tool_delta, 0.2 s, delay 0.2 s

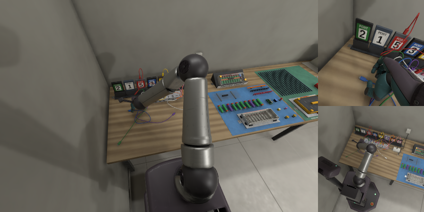R -190 723 541, -34 94 -2, -5 0 100, 13, tips 17 27 106, 17 66 108, 7 44 74, -10 40 66, -21 39 60. Base. Camera 760, 0 79 61, 100 0 0

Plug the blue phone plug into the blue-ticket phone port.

R503501537499500505501t499499500i500500500m500500500r500500500l500500500 B500500500
